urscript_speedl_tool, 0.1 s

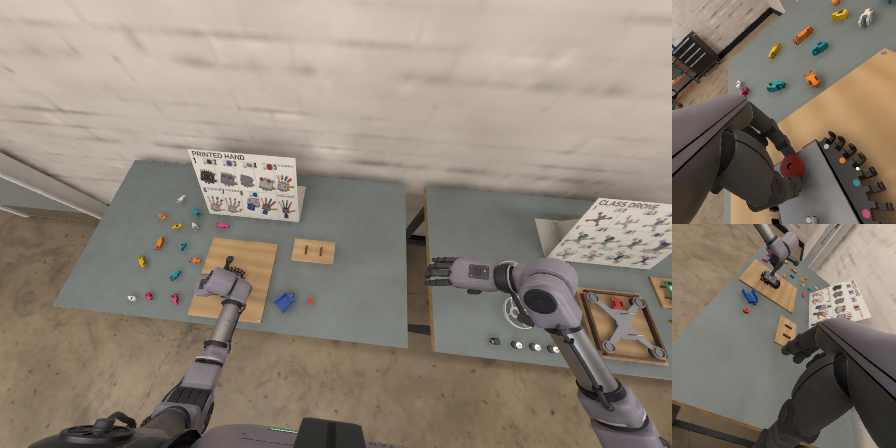R 318 645 88, -1 100 0, -96 -1 28, 96, tips 15 -12 123, 26 105 124, 5 106 125, -16 106 122, -40 102 103. L -459 895 129, 0 100 -1, 100 0 -7, 9, tips 15 -29 124, 22 -62 126, 5 -44 65, -12 -41 58, -27 -39 52. Base. Camera 944, 0 92 39, 100 0 0

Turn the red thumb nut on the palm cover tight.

speedl(in_tool([0.000, 0.000, 0.000, 0.00, 0.00, 0.00]), a=5) # right
rq_move(0) # right
set_thumb([0.000, 0.000, 0.000]) # right
set_index([0.000, 0.000, 0.000]) # right
set_middle([0.000, 0.000, 0.000]) # right
set_ring([0.000, 0.000, 0.000]) # right
set_little([0.000, 0.000, 0.000]) # right
speedl(in_tool([0.002, -0.006, 0.001, 0.00, -0.01, 2.13]), a=5) # left
rq_move(255) # left
set_thumb([0.000, 0.000, 0.000]) # left
set_index([0.000, 0.000, 0.000]) # left
set_middle([0.000, -0.010, -0.004]) # left
set_ring([-0.001, -0.007, -0.012]) # left
set_little([0.000, 0.000, 0.000]) # left
set_base([0.000, 0.000, 0.00])
